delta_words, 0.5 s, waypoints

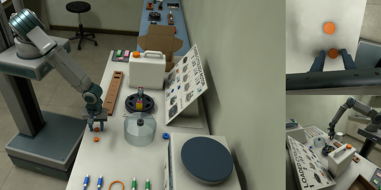R -178 844 723, 0 100 0, -100 0 -8, 40. Base. Camera 857, 4 65 76, 100 -6 0

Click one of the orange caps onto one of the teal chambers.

R right 1 up 5 away 3 close 40 B500500500
